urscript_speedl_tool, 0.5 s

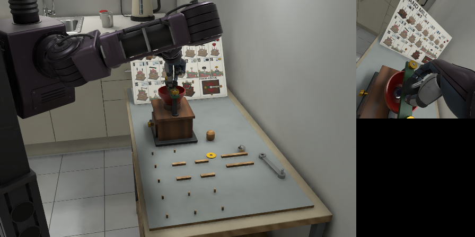R -23 447 1128, 0 100 -1, 21 1 98, 35, tips 11 14 104, 20 62 105, 5 61 105, -8 34 51, -17 34 46. Base. Camera 656, 0 46 89, 100 0 0

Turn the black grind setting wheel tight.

speedl(in_tool([-0.002, 0.000, 0.000, 0.00, 0.01, 2.00]), a=5)
rq_move(193)
set_thumb([0.006, 0.003, 0.000])
set_index([0.000, 0.000, 0.000])
set_middle([0.000, 0.000, 0.000])
set_ring([0.000, 0.001, -0.005])
set_little([-0.001, 0.000, -0.002])
set_base([0.000, 0.000, 0.000])
